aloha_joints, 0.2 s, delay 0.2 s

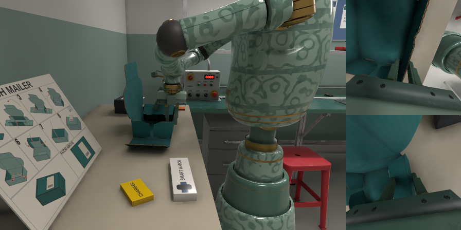R joints 51 52 -80 117 52 -70 97, 441 -188 72, 45 19 -87, -3 -97 -23, 43. L joints 80 9 -110 97 95 -84 26, 363 -9 61, 1 0 -100, -100 3 -1, 23. Torso joints 384. Base. Camera 334 938 361, 2 -96 -28, -100 -3 1
[1.397, 0.149, -1.918, 1.685, 1.663, -1.460, 0.461, 0.21, 0.892, 0.916, -1.388, 2.043, 0.911, -1.223, 1.699, 0.40, 0.384, 0.000, 0.000, 0.000]

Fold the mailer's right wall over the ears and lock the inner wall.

[1.397, 0.149, -1.918, 1.683, 1.664, -1.460, 0.458, 0.12, 0.892, 0.913, -1.390, 2.037, 0.911, -1.229, 1.699, 0.39, 0.384, 0.000, 0.000, 0.000]
